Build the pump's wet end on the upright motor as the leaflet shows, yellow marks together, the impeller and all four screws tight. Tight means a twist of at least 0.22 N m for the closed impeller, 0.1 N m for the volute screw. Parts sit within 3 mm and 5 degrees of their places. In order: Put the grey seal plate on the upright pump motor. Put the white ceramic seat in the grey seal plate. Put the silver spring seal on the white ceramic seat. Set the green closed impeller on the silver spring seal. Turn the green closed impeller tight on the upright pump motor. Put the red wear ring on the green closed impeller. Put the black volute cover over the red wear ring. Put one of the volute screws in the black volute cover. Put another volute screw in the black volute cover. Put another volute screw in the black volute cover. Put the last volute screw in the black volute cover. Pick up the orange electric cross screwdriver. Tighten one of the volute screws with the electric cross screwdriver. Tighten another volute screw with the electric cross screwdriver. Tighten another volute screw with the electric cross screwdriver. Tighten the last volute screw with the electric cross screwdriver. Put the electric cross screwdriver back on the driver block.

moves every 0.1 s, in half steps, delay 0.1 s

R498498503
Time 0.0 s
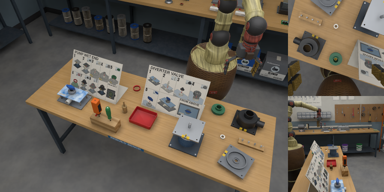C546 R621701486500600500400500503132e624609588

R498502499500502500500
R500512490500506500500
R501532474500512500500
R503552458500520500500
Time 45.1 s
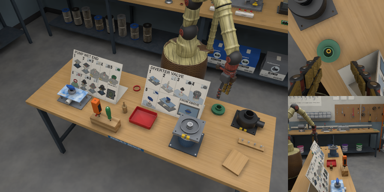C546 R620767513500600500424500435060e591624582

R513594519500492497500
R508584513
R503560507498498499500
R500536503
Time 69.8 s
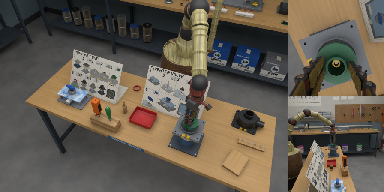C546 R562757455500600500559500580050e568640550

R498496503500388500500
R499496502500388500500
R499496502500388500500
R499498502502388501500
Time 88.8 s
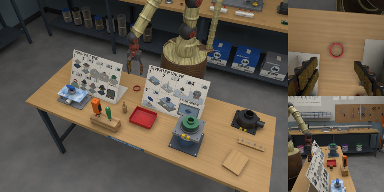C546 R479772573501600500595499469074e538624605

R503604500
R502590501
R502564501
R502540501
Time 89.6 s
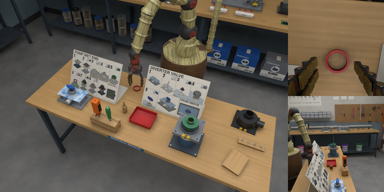C546 R479799573500600500595500469074e522638596

hold
hold
R504496501
hold
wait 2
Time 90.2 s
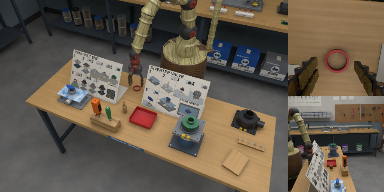C546 R479799573500600500595500469074e522638596

R502504501
R503514502
R504524501
R504530501500500500471
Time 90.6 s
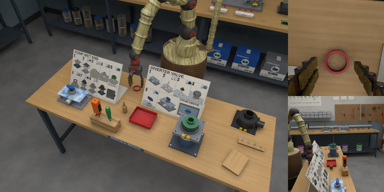C546 R479802573500600500595500469074e521639596

R504526501
R503518502
R503508502
hold
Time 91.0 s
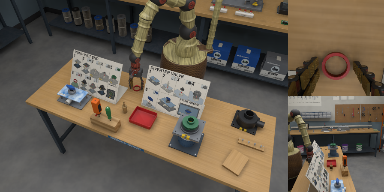C546 R479807573500600501595500469067e518643594

hold
hold
R502482501
R502464501
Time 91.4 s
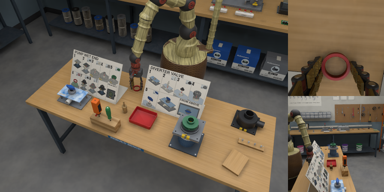C546 R479806573500600500595500469056e518642594

R502436501
R506412499498498499500
R505392496498496499500
R506384495500496500500
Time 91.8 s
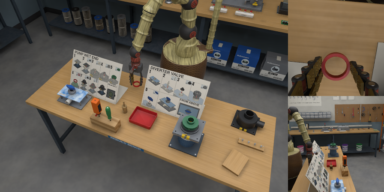C546 R480793572499600499595500470056e525635598

R507380493501494498500
R506378492501494498500
R505380493501494498500
R506380495501494498500
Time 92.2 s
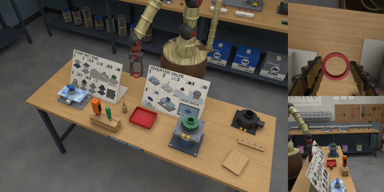C546 R481768571499600499596501474056e541623605

R507380493
R510380490500494497500
R518388478500484497500
R529404462501472498500
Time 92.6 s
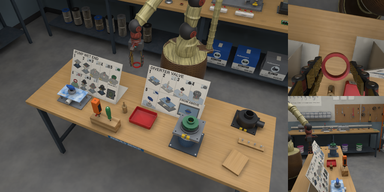C546 R483741568499600499598500481056e558614614

R546440435501456498500
R561474414501442498500
R568498404500434497500
R568504404497434498500
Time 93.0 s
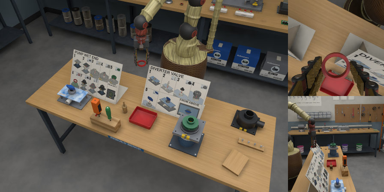C546 R493734554499600501599501513056e561613614

R569506407497434498500
R570508405497434498500
R570510405498434499500
R568512404498434499500
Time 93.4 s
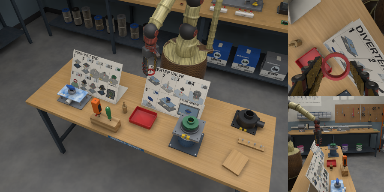C546 R507736534500600500582500557056e561614608

R571512403498432496500
R569510402498432496500
R568510404497434498500
R570510405498434499500
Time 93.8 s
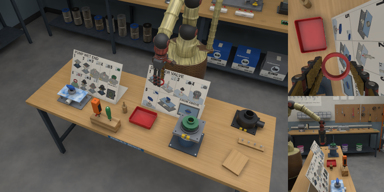C546 R523739511500600501541499591056e560617593

R570510405498434499500
R568512404498434499500
R568512404497434498500
R570512405497434498500
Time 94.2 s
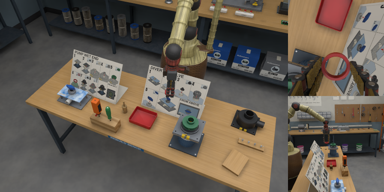C546 R537741491500600501494499600056e561622579

R570510405498434499500
R570510405498434499500
R568512404498434499500
R566514407498434499500
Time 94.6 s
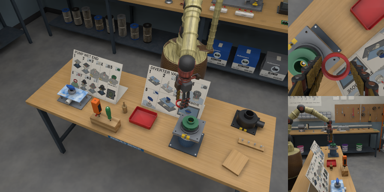C546 R550744473500600501454499589056e563627568

R559522417498440499500
R550530430497452498500
R529532459497472498500
R510528485498488499500
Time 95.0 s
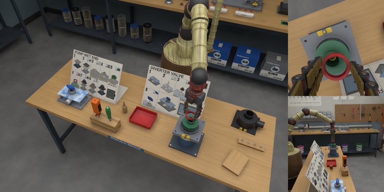C546 R562750456500600501423499563056e568638552

R500516503
R498504503
hold
hold
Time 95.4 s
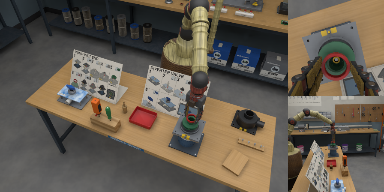C546 R562752456500600501422500562056e568638551

hold
hold
R498496503
R497496505
hold
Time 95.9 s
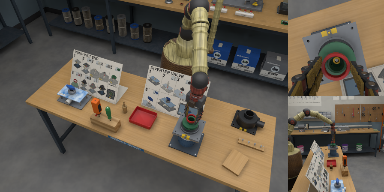C546 R562752455500600501422500562056e568639551

hold
hold
R499500502
R498502503497500500500
R498506503
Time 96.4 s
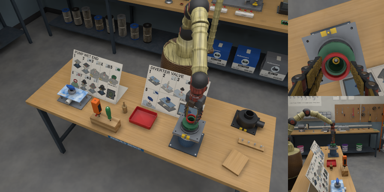C546 R561753456500600501422500562056e568639551

R498506503
R499508502
R499508502
R499508502
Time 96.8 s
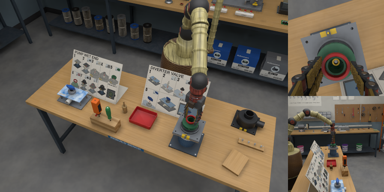C546 R561755456500600500422500562056e568639551

R498512503
R498512503
R499508502
R499506502
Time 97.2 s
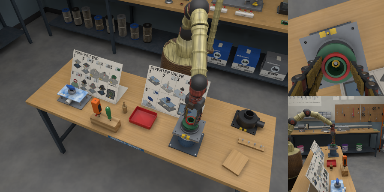C546 R561757456500600500422500562056e568640550

R499504502
R499502502
R499502502
hold
